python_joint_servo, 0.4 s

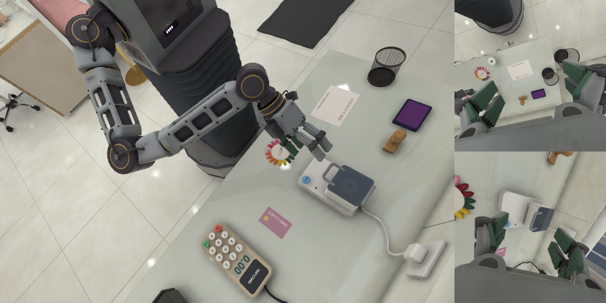R joints 53 34 -54 106 -151 85 -37, 684 -128 155, 66 -1 -75, 75 0 66, 86. L joints 118 48 -98 96 -70 101 -131, 556 222 359, 0 0 -100, 0 100 0, 112. Torso joints 268. Camera 805 -370 718, -47 18 -87, 73 63 -26
right.servo_j([0.924, 0.598, -0.939, 1.846, -2.640, 1.477, -0.640])
right.gripper.move(0.086)
left.servo_j([2.066, 0.831, -1.705, 1.671, -1.218, 1.768, -2.287])
left.gripper.move(0.112)
torso.move(0.268)

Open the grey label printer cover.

right.servo_j([0.932, 0.558, -0.967, 1.708, -2.662, 1.375, -0.680])
right.gripper.move(0.020)
